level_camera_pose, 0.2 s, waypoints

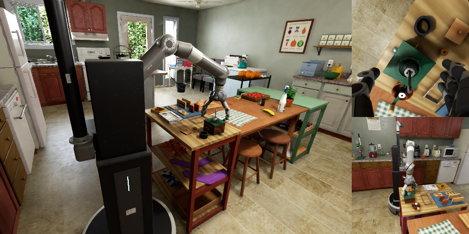R 282 434 1112, -2 100 1, -91 -2 42, 138, tips 0 -82 177, 30 79 178, 0 80 178, -30 79 178. Base. Camera 1362, 1 38 92, 100 -3 0
R571608528498600501409498542138t500500500i500500500m500500500r500500500 B500500500

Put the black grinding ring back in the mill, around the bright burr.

R569609526498600501410498543122t500507499i500489500m500488500r500489500
